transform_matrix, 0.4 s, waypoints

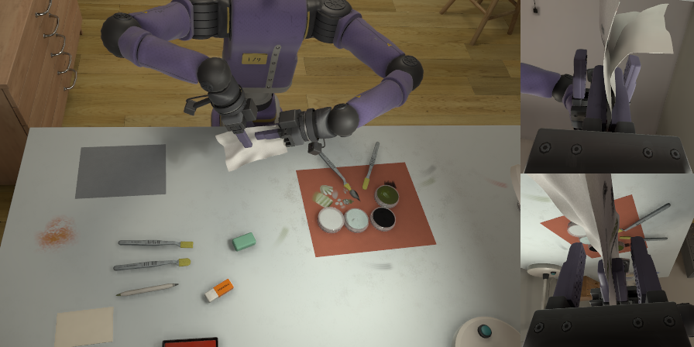R 372 -61 180, 8 42 -91, -98 18 0, 40. L 377 -33 187, -16 -89 -42, 99 -17 0, 2. Camera 983 -156 958, -54 12 -83, 8 99 9
right matrix: -0.160 -0.984 0.077 0.372 -0.892 0.178 0.416 -0.061 -0.423 -0.003 -0.906 0.180; gripper: 0.040
left matrix: 0.069 0.985 -0.156 0.377 0.418 -0.170 -0.892 -0.033 -0.906 -0.003 -0.423 0.187; gripper: 0.002

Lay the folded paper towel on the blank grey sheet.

right matrix: -0.160 -0.984 0.077 0.373 -0.892 0.178 0.415 -0.061 -0.422 -0.002 -0.907 0.180; gripper: 0.018
left matrix: 0.069 0.985 -0.155 0.377 0.419 -0.170 -0.892 -0.033 -0.906 -0.003 -0.424 0.187; gripper: 0.003
